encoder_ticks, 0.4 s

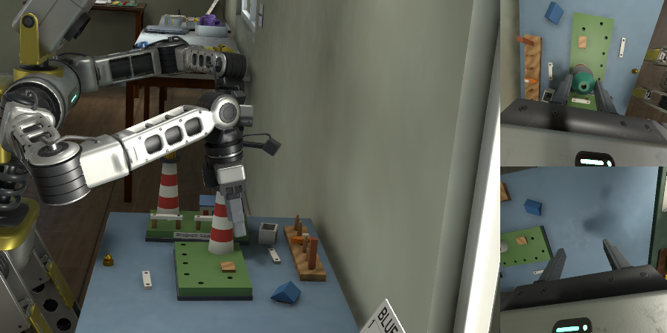R joints 76 71 -60 103 -96 96 25, 453 -370 248, 21 2 -98, 9 -100 0, 70. L joints 101 25 -90 91 -73 81 -27, 453 23 258, -1 -26 -97, -100 5 0, 40. Torso joints 391. Base. Camera 347 -1670 728, 9 96 -28, 100 -8 6
2915,2854,1361,3219,957,3143,2330,70,3195,2336,1019,3086,1214,2965,1741,40,391,0,0,2048

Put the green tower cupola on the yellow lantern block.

2915,2854,1361,3219,956,3143,2330,70,3185,2338,1014,3089,1206,2956,1740,31,391,0,0,2048
